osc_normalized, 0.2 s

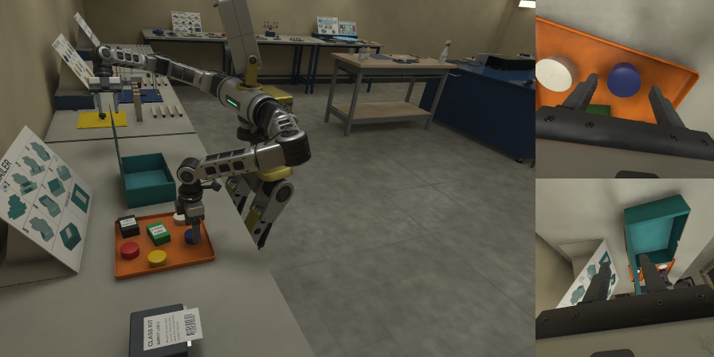R 517 -236 246, 8 49 -87, -99 13 -2, 44. L 417 336 43, 0 0 -100, 12 99 0, 77. Base. Camera 708 1100 708, -51 -70 -50, -83 54 9

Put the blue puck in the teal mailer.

[0.000, 0.000, 0.000, 0.000, 0.000, 0.000, 0.20, -0.001, 0.000, -0.104, 0.000, 0.000, 0.000, -0.41, 0.000, 0.000, 0.000]
